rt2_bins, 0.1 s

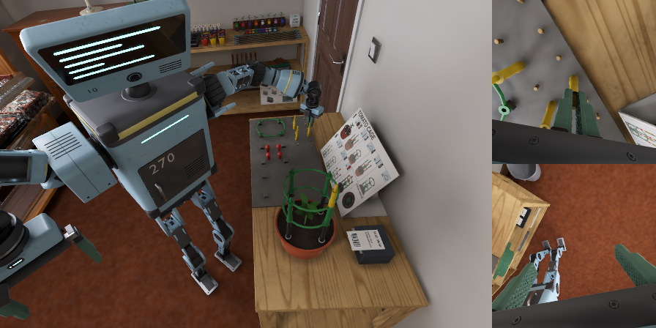R 374 -375 558, 3 0 -100, 0 -100 0, 110. L 144 757 91, 0 0 -100, 100 0 0, 7. Base. Camera 730 -242 973, -53 45 -72, 71 70 -9

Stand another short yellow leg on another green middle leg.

0 128 128 128 128 128 128 0 128 128 132 128 128 128 255 128 128 128
